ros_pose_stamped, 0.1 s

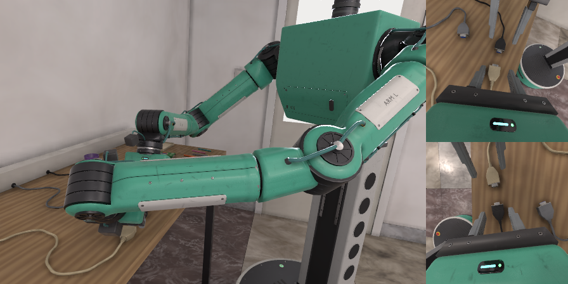R 636 -79 843, 22 33 -92, 82 -57 -1, 52. L 692 9 844, -35 -61 -71, -87 50 0, 52. Camera 794 531 1169, -49 -83 -25, -87 49 6
right_pose: {position: {x: 0.6356, y: -0.0789, z: 0.8432}, orientation: {x: -0.868, y: -0.452, z: -0.180, w: 0.099}}
right_gripper: {position: 0.0518}
left_pose: {position: {x: 0.6920, y: 0.0091, z: 0.8437}, orientation: {x: 0.463, y: -0.799, z: 0.191, w: 0.332}}
left_gripper: {position: 0.0518}

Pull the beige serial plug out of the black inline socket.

right_pose: {position: {x: 0.6220, y: -0.0895, z: 0.8770}, orientation: {x: -0.868, y: -0.452, z: -0.181, w: 0.099}}
left_pose: {position: {x: 0.6877, y: 0.0260, z: 0.8779}, orientation: {x: 0.462, y: -0.799, z: 0.192, w: 0.334}}
